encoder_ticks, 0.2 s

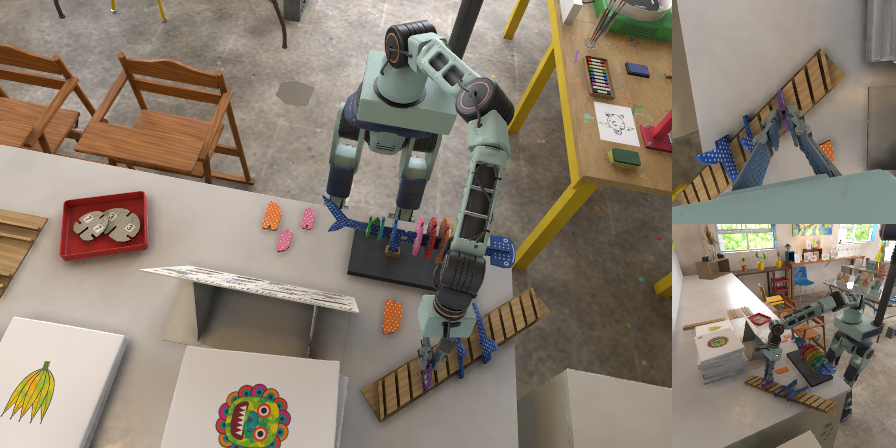R joints -30 69 -47 52 51 59 -19, 756 143 89, 26 5 -97, 17 -99 0, 15. Torso joints 425. Base. Camera 1120 -94 1100, -55 -1 -83, -15 98 9
1709,2836,1510,2641,2628,2723,1831,15,425,0,0,2048

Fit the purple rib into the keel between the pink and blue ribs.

1708,2836,1511,2642,2628,2721,1830,14,425,0,0,2048
